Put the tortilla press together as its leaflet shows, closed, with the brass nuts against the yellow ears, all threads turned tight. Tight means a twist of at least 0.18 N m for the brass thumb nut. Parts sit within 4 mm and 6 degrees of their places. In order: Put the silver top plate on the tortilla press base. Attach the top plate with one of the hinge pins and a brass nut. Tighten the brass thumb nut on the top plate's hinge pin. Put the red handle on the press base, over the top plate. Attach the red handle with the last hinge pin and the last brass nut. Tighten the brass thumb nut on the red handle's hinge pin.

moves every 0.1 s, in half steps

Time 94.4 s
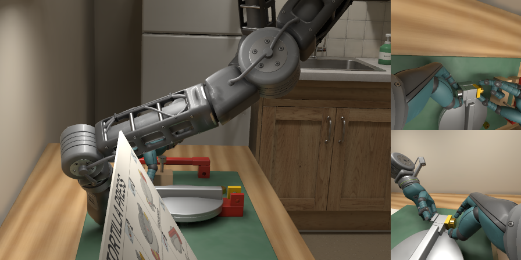C515 R470613550498574432401490492018t516524624i515571625m506543574r490540566e546550654 L471614531562530572540408503016t515475625i516432625m507457574r490460566e532536496

Rt499499500 L500502500498500501500
L500500500
hold
Rt500501501i500498500 Lt500496500i499502500
Rt500503501i500495500 Lt500493500i499505500
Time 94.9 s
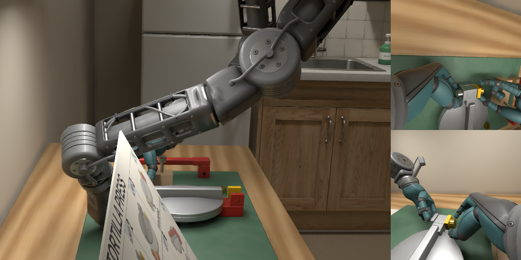C515 R470613550498574432401490492018t515524624i515570625m506543574r490540566e546550654 L471614531562531572541409504015t515474625i515432625m507457574r490460566e533537496

Rt500504500i500495500 Li500505500
Rt500506500i500495500 Lt500497500i500506500
Rt500506500i500495500 Lt500500499i501506500
Rt499500500i500494500 Li501505500
Rt500505498i500494498 Lt500495499i500503499
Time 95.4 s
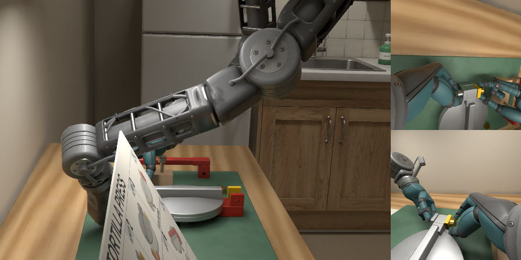C515 R470613550498574432401490492012t515528625i515565626m506544574r490540566e546550654 L471614531562531572541409504009t515471625i516439626m507457574r490460566e533537496

Rt501513496i502487496m500500497r500500498 Lt501486497i501509497m500500499r500500499
Rt502522493i503482493r500500497 Lt502479494i503516494m500500497r500500497
Rm500500497 Lt502477492i503519492
Rt502522493i503481493m500500497r500500497 Lm500500497r500500497
R497500500500500487500m500500497r500500497 L500500500498500514500i503519493m500500497r500500497
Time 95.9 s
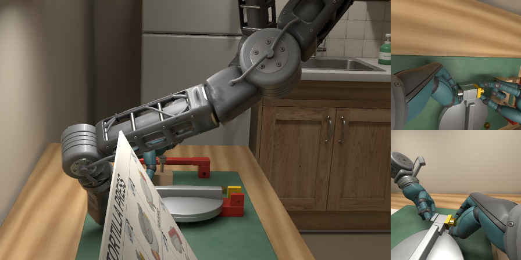C515 R470613550498574432401490492010t515529624i515563625m507544570r490540563e546550654 L471614531562531572541409504006t515469624i516440625m507457571r490460563e533537496

R494500499503500468500m500500497 L502498499496500534500m500500497
R492500499505500448500t502521493m500500497r500500497e374492547 L504496499495500552500m500500497r500499497
R492502499505500435500 L506494501495500565500
R490504500506500427500m500500497r500501497 L508494501494500573500m500500497r500499497
R490506500508500423500 L510494500495500578500
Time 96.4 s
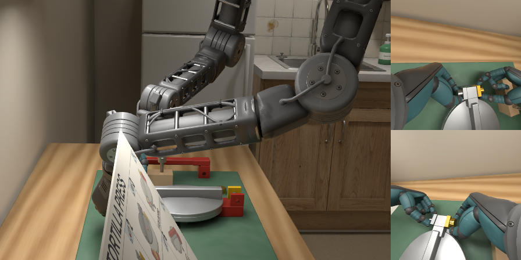C515 R469613550531569435407537494010t514529624i515563625m507544566r490540558e518548661 L471614531540559570578438507006t515469625i516440625m507456567r490459558e558545487

R490506500508498423500m500500497e411488473 L511494501495500578500m500500497r500499498
R491508502507498421500i503482494m500501498r500501499e430494456 L511496501494500581500
R493508501507498421500 L512498503495500578500
R493506501506500432500 L510498503496500566500t502479493m500499499r500499499
R496504501503500449500r500501499 L507500502497500551500
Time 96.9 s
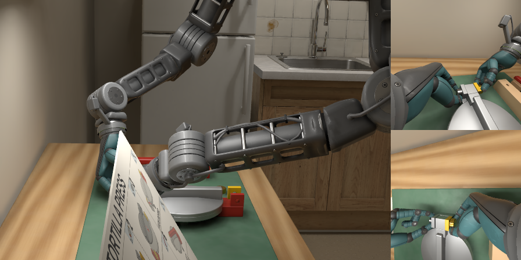C515 R468614550569537438451587497010t515529624i515563625m507545563r490542556e500546650 L472613532494574567600501508005t515468624i515439626m507456564r490458556e583548486

R498502501503500472500 L506502501498500530500e520498500
hold
hold
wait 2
Li504521492
R497500502
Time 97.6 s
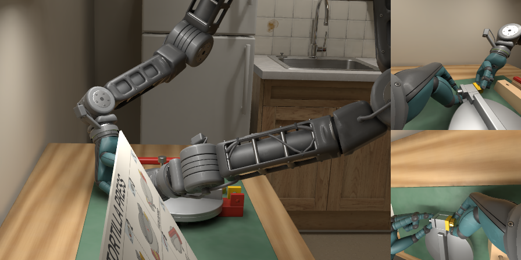C515 R468614550573529438462593499010t515529624i515563625m507545563r490543556e498546647 L473613532484573566599514508006t516468624i515439626m507455563r490457556e586548486

hold
hold
Rt503520494i503482494 Lt500482494i502520492
Rt501510498i501491498 Lt500491498i501510497
Rt500499500i500501500 Lt500501500i501500500
Rt500498500i500502500 Lt500502500i501498500
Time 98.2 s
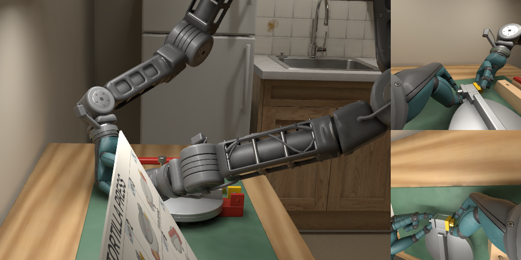C515 R468614550573529438462593499012t515528625i515564626m507545563r490543556e498546647 L473613531484573566599514508007t516468624i516438626m507455563r490457556e586548486

Rt500496500i500504500 Lt500504500i500496500
Rt500495500i500506500m500499503r500499503 Lt500506500i500494500m500501503r500501503
Rt500497500m500499507r500498506 Lt499504500i499495499m500500506r500501505
Ri500502500m500498507r500497507 Li499498499m499500506r500501505
Rm499500506r500499506 Lm499500506r500501506
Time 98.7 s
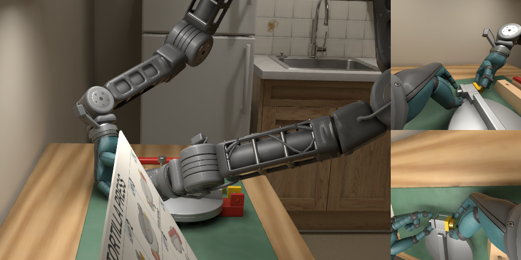C515 R468614550573529438462593499019t514523624i515571626m507543569r490541561e498546647 L473613532484573566599514508015t516473624i516431625m507456568r490458560e586548486

R503500500499500511500m499500504r500500504 L497500500501500489500t499502500m500500502r500501505
R503496500496500531500m500500502r500500503 L493498501504500469500m500500502r500501504
R506494501495500552500m500500502 L490498500505500448500m500500502
R506492501494500568500 L489502499504500431500t500499500
R508492501493500576500 L488504497504498421500t500499500m500500502r500500501
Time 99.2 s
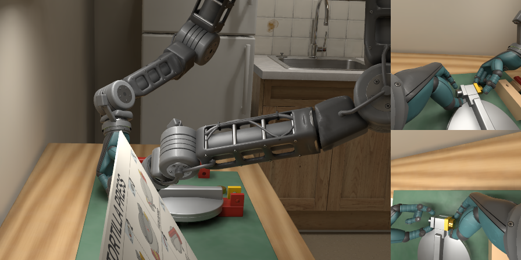C515 R468614550560551438433574496019t514523624i515571626m506543573r490540566e504546656 L472614532510572569598479507016t515475624i515431625m506456572r490460565e576547484

R510492500492500580500 L489504499506498419500m500500502
R512492499492500580500e603518521 L492506499506500419500
R512494499493500576500e623522498 L493506498505502422500
R508498501495502572500 L493506498506500429500
R506500501495502562500 L494506499504500441500
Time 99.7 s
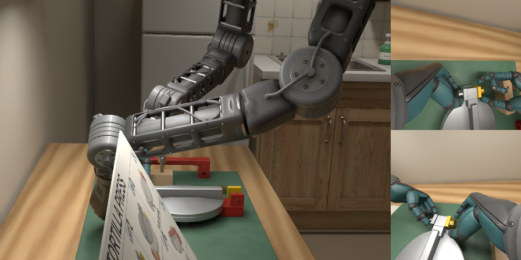C515 R469612550514574434401512492019t514523624i515571626m506543573r490540566e531550660 L471614531553545572560420505015t515474624i515431625m506456574r490460566e546542489

R508504501495500549500 L498504501503502452500
R504506502498500527500 L500502500502502473500
L500502500
L502504499499500498500
R500500500
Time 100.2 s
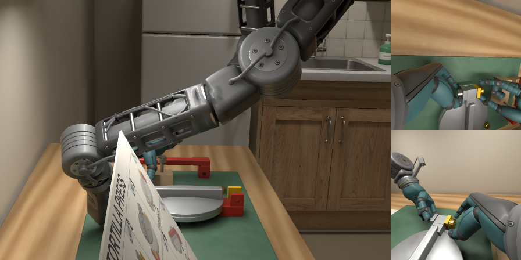C515 R470613550498574432401490492019t514523624i515570626m506543573r490540566e545550654 L471614531562530572540409503015t515474624i515431625m506456574r490460566e532536495

R500500500
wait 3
R502500499
hold
hold
Rt501501500i500498500 Lt500499500
Rt501505500i500494500 Lt500495500i500504500
hold
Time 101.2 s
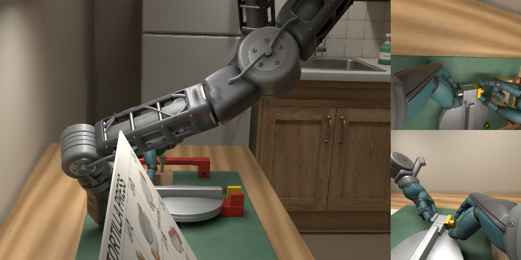C515 R470613550498574433401490492016t515525624i515569626m506543573r490540566e546550654 L471614531562531572541409504013t515473624i515432625m506456574r490460566e532536495

Rt500505500i500494500 Lt500496500i500504500
Rt500499500i501494500 Lt500501500i500504500
Rt500507499i501492498 Li500504500
Rt502519494i503481493m500500498r500501498 Li500504500
Rt503531489i504473488m500500497r500500497 Li500504500
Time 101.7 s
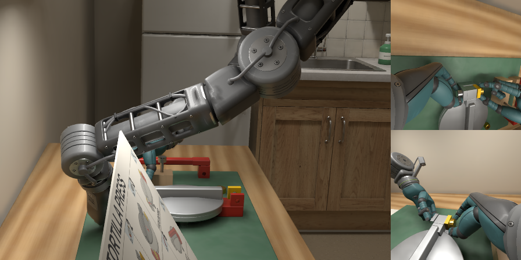C515 R470613550498574432401490492011t515527625i516563626m506543573r490540565e546550654 L471614531562531572541409504010t515472624i516438625m506456574r490460566e532536495

Rt503532487i505471487m500500497r500500497 Lt500499500i500501500
Rt502528490i502474489m500500497r500500497 Lt501487497i502511496m500500498r500500498
Rt502530488i501472487m500500497r500500497 Lt502475492i504522491m500500497r500500497
Rt504531487i503471486m500500497r500500497 Lt503469487i505528486m500500497
Rm500500497r500500497 Lt504471488m500500497r500500497
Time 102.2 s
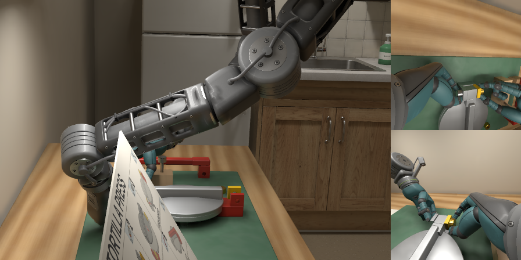C515 R470613550498574432401490493009t515529624i517562625m506543568r490540560e546550654 L471614531562531572541409504006t515469624i516440625m506456572r490460564e533536495

R497502500501500494500t504527490i503475489m500500497r500501497 L500498500501500507500t503471488i505528486m500500497r500500497
R496502501502500483500t504530488i505472488m500500497 L500498500499500518500t503471488m500500497
R494502499503500472500t505532487i506471487m500500497r500501498 L500496500498500530500m500500497r500500497
R493504501503500462500m500501498r500501498 L502496499497500538500
R493504501504500456500t505531487 L503494500496500544500m500500497r500499497
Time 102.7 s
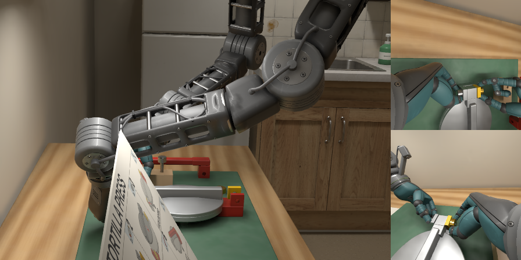C515 R469613550511574433401508493009t515528624i515562625m506544564r490542557e534550659 L471614531555543571558418505006t515469624i516441625m507456567r490459559e544541490

R493504501505500451500 L504494499497500548500
R494504499506500449500e406486510 L506494501497500548500m500500497r500499498
R496504501506498452500 L506496501497498545500
R496504501504498459500 L506496501498498540500
R498504501501500466500 L506498501499500534500m500499498r500499499
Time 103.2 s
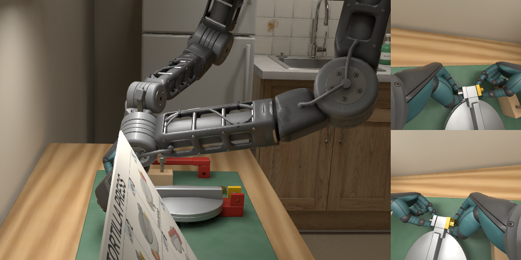C515 R468613550541565436413548494010t515529624i515562625m506544563r490542556e512547661 L472613531532564570585449507005t517468624i516440625m507456564r490458557e564546485

R500504500503500478500 L503500500499500521500
Lt501473489i506530485m500499499r500499499
L498500501500500503500
hold
hold
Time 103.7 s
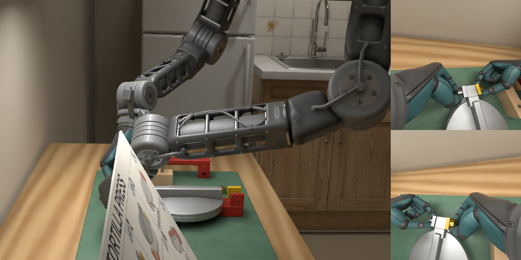C515 R468613550547562437418556494010t515529624i515562625m506544563r490542556e509546660 L472613531526567569590457507005t517467624i515439625m507455562r490457556e568547484

R501502502500500487500 L501500502499500511500
R498504501502500470500 L503500500498500527500
R498504501503500472500 L503500500498498530500t499474489
R500500500502500486500 L503500500
Rt506532487i505472488m500501499r499501500
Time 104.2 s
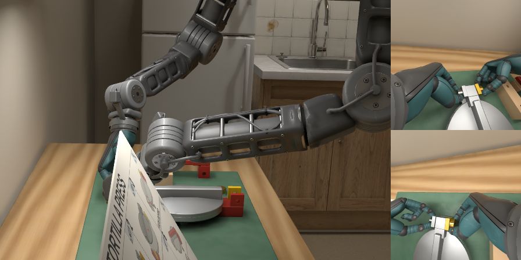C515 R468614550556554437427569495010t514528624i515562625m506544563r490542556e505546658 L472613531515571569596472508005t518467623i516440625m507455562r490457556e574547484

R500500500
hold
R499500498501500489500 L503502500499500511500
R497502500501500472500 L504502502498500527500
R499502498501500472500 L506502501498500527500t497474490i506531485
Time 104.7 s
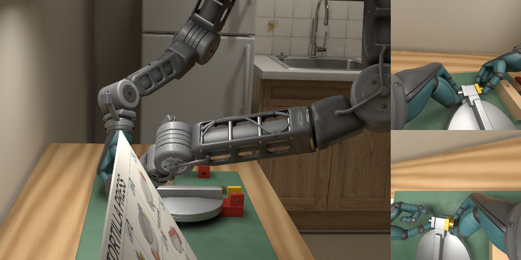C515 R468614550561548437436577496010t514528624i517562625m506545562r489543556e503546656 L472613531507573568598483508005t518467623i516440625m507455562r490457556e577547484

R499502498501498484500t508532487 L503504500498500514500
R502500499
hold
L504506502500500500500t496472488
R504504499501500489500 L505506504499500511500
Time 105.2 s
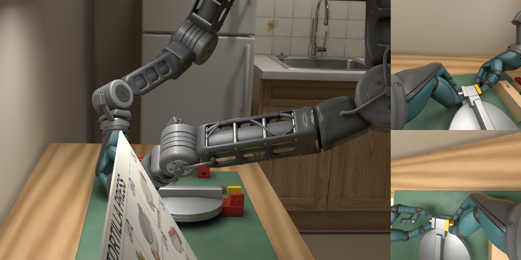C515 R468613550564545438440580496009t518530624i517562625m506545562r489543556e502546655 L472612531503573568599488508005t517468624i516442625m507455562r490457556e579547484

R502506499503500472500 L508506504498500527500
R502506499502500470500 L508508504497500528500
L507512502498500514500i505526486
R507504499501500494500
hold
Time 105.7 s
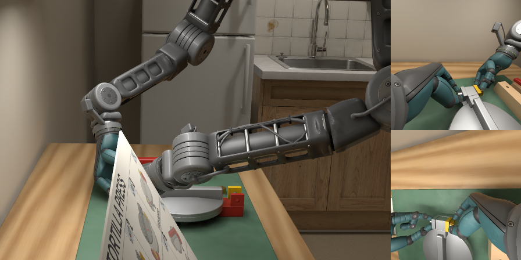C515 R467614550570536438452588497008t517530624i517561625m506545562r489543556e499546650 L472612531492574567600503508004t517468624i516443624m507455562r490457556e583547485

Rt503529489i503474488 Lt499474490i505525487
R504502499t502514496i501487496 L504508502t498487496i502512495
R503500500t500499500i500501500 L503504500t500501500i500499500
R500500500t500498500i500502500 Lt500502500i500498500
Rt500496500i500504500 L501504502t500504500i500496500
Rt500490500i500511500m500499503r500499503 Lt498509500i499489500m500501503r500501503
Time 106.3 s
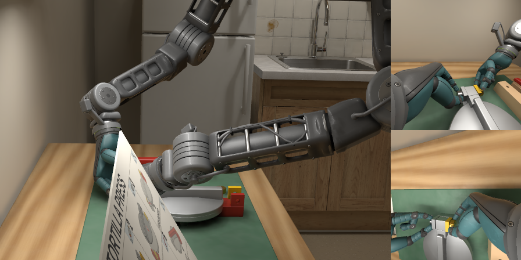C515 R467613550570536438453588497013t517527624i517563625m506545562r489543556e499546650 L472612531492574567600503508008t518471624i516440625m507455562r490457556e583547485

Rt499490500i499513500m500498507r500499505 Lt497510500i499487500m500501504r500501505
R501500502t498494500i498509500m500499508r501499505 L502502499t498506500i499491500m500501508r500501505
R501500504t498499500i498502500m500499507r501499505 L502502496t499501500m500501507r500501506
R497498510m500500505r500499505 L503498490i500500501m500500506r500501505
R489494516r500499504 L503488485m500500504r500501504
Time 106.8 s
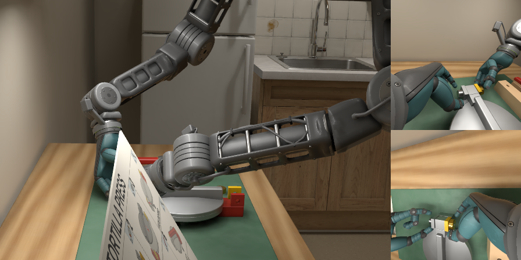C515 R467613551570536438453588497025t515519624i515575625m506543572r490541563e499546651 L472612530492574567600503508021t515478624i515428625m507456572r490459564e583547484

R483484521 L504476479498500501500
R480474523500498503500m500500501 L504466476498498504500
R487466528496490508500 L513464477492498503500r500500501
R498462530493480513500r500500501 L525468483483498501500
R511462534490468520500 L539480488472496499500
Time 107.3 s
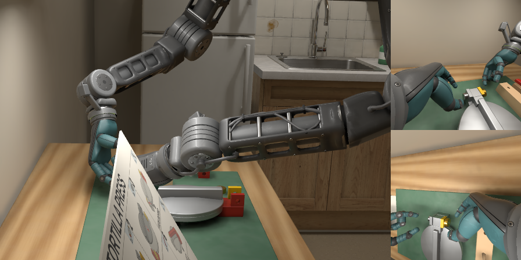C515 R464606558572538442448585492025t515519624i515574625m506543574r490541566e498543658 L475604525490578562599505509020t515478624i515428626m507456574r490460566e590544480

R520462535487460528500 L548488490463496501500
R527464538486456531500 L555496493458496498500
R528470536485456532500 L555498493455496497500
R527476538485456532500 L554498491455496497500
R528482536485454532500 L555500493455496494500
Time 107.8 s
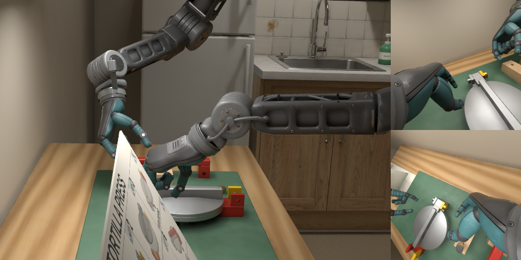C515 R471598569577555466436565459025t515519624i515574625m506543574r490541566e498537671 L489603521489595528599508511020t515478624i515428626m507456574r490459566e606545490

R530488538486454531500e499470544 L554500491455494494500
R530490538486456531500 L552500492455496494500
R530490538485456532500 L553502494454498493500
R531492537485454532500 L555502493454498493500
R530492538485454532500 L555502493455496492500
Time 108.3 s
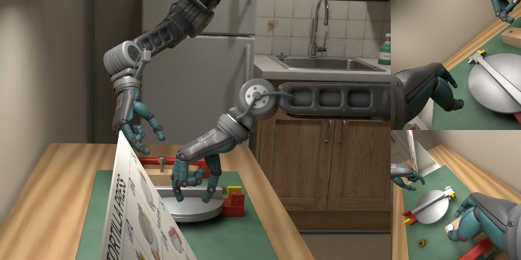C515 R478596579566574489444538426025t515519624i515574625m506543574r490541566e499529682 L504603517494599487599507512020t515478624i515428626m507456574r490459566e618543505

R530492538486456531500 L554502491455498492500
R531496539486456531500 L552502492455498492500
R532502538485456532500 L554504491454498490500
R534508540485456532500 L552504492454500490500
R534512540486454531500 L552504492457500490500
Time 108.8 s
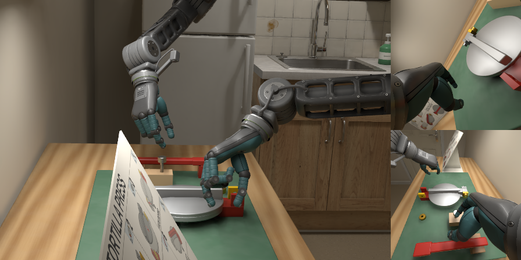C515 R486596590542591501472514405025t515519624i515574625m506543574r490541566e501519692 L519604513503586449599504512020t515478624i515428626m507456574r490459566e627539516

R532516538486456531500 L542502492464500493500
R531516539486458531500 L529502495474502492500
R526514533490464526500 L518502496485502494500
R518508524491474517500
R510504513495486509500
